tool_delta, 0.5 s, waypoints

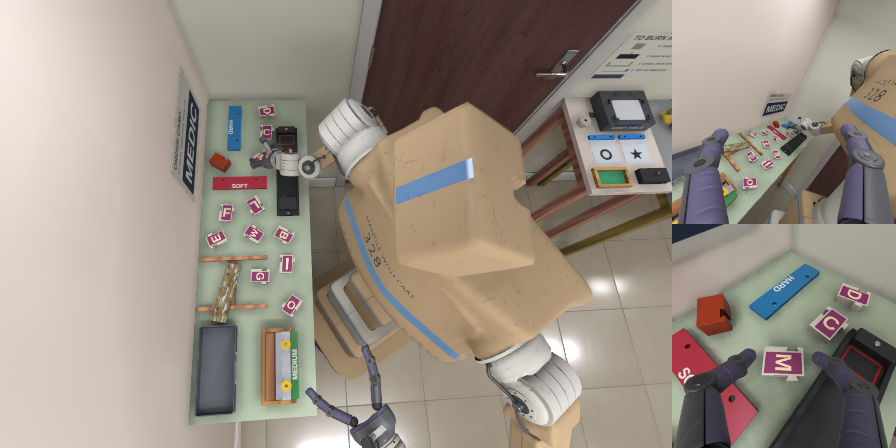R -183 1201 663, -48 70 52, 74 0 68, 65, tips 0 -41 146, 0 40 147. L 60 822 -41, -58 7 81, 72 -42 55, 126, tips 0 75 146, 0 -74 147. Base. Camera 1258, 6 95 32, 100 -7 0

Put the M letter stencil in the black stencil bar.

R477500529500500500501t500500500i500500500 L500500500500500500500 B500500500
